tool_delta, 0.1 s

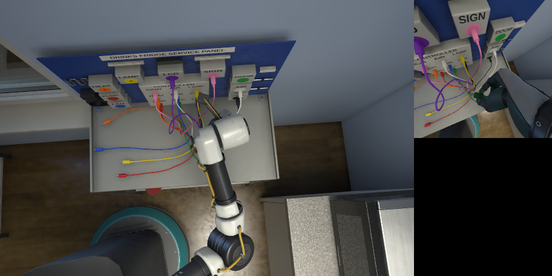R 2 981 201, -54 83 -18, 55 50 67, 2, tips 15 35 124, 16 58 126, 7 45 64, -10 43 57, -22 41 52. Base. Camera 1270, 0 98 18, 100 0 0

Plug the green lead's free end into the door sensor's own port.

R491541466485512519498t501513496i502486495m500500500r500500499l500500500 B500500500
